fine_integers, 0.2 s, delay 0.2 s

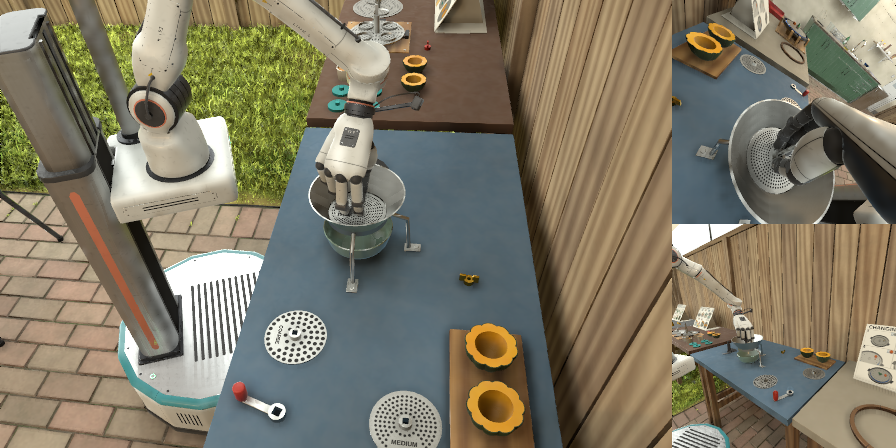R 444 -291 133, -1 1 -100, -58 -81 0, 13, tips 21 46 177, 34 81 178, 8 81 178, -15 61 80, -31 59 72. Base. Camera 242 -1134 923, 13 70 -70, 97 -23 -6
44367,-29146,13251,-29863,9545,164,1328,2105,4639,17668,3383,8124,17751,809,8071,17798,-1453,6124,7952,-3130,5949,7244,0,0,0

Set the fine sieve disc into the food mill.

44346,-29133,12874,-29856,9545,149,1644,2109,4414,17687,3408,8318,17788,817,8284,17830,-1495,6145,7891,-3061,5937,7252,17,8,1
